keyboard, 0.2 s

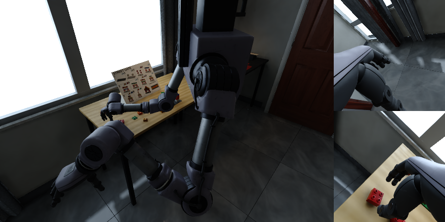R -421 729 991, 0 100 0, -80 0 60, 55, tips 15 12 124, 24 82 125, 5 83 125, -11 40 66, -27 38 59. L -272 501 323, 0 100 0, 100 0 6, 96, tips 15 12 123, 26 -105 124, 5 -106 125, -16 -106 122, -40 -102 103. Base. Camera 789, -1 55 83, 100 1 0

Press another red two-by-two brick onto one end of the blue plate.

R> a3 f11 s6 q1 x9 thumb 0 7 0 index 0 -3 0 middle 0 -3 -1
